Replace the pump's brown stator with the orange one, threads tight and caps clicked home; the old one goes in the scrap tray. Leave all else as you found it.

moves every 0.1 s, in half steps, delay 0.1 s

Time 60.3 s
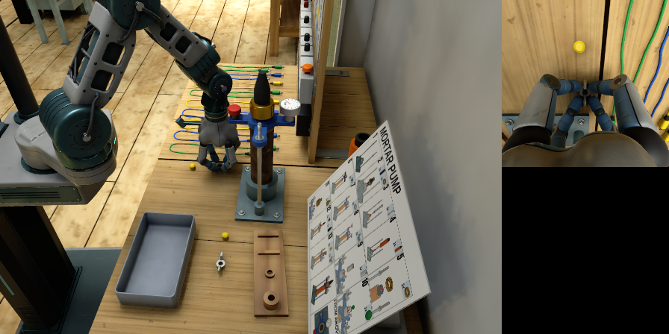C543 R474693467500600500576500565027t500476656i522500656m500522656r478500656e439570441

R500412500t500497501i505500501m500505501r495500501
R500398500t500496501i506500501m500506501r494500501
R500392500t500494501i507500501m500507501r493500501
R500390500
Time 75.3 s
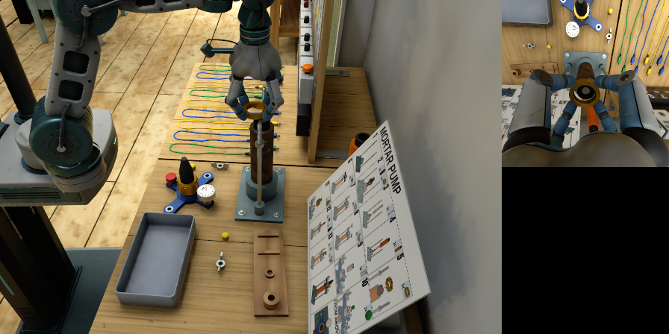C543 R495632441500600500571500570050t500464656i534500657m500534657r465500657e426563419

R411526482500482502500
R424550471500480502500
R441568460500480502500
R461582453500480502500
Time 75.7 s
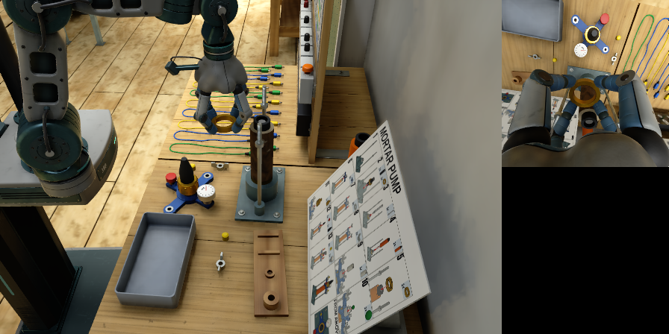C543 R479642435500600500561500579050t500464656i534500657m500534657r465500657e412560413

R477590448500478500500
R488596447500478500500
R494596447500478500500
R499598452500478500500
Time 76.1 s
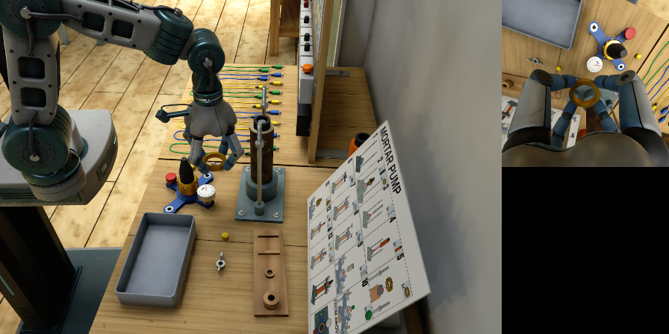C543 R475659426500600500549500587050t500464656i534500657m500534657r465500657e413561411

R501602458500480500500
R500604466500482500500e549534493
R500602474500486498500
R499590484500492498500
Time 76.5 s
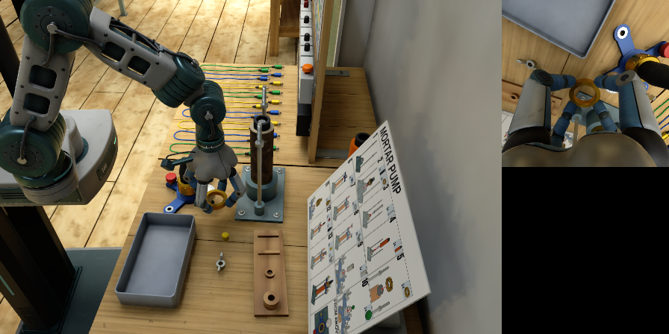C543 R475682417499600500535500594050t500464656i534500657m500534657r465500657e422566409

R500572494
R502548498
R500530500t500508498i487499496m500487496r514499496
R500514500t500503500i495500499m500496499r505500499
